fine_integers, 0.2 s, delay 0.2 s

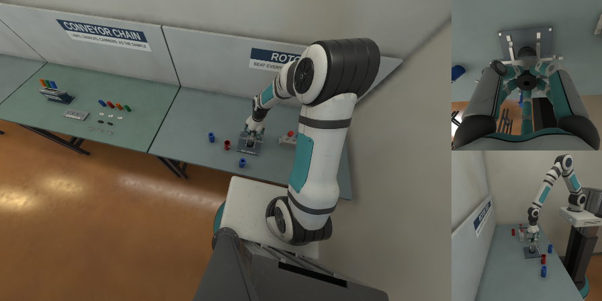R 500 160 958, 0 0 -100, -85 -52 0, 29, tips 0 -23 146, 22 -8 146, 14 18 146, -13 19 146, -22 -7 146. Base. Camera 2 203 1723, 41 10 -91, 24 -97 0
49962,15952,95846,-27402,15306,17,2943,0,-2263,14626,2159,-762,14597,1354,1840,14598,-1275,1874,14624,-2232,-666,14596,0,0,0

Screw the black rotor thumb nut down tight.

49977,15923,95852,-27434,15284,20,3126,0,-2377,14628,2264,-768,14599,1360,1942,14599,-1281,1977,14625,-2347,-670,14602,-5,-13,3
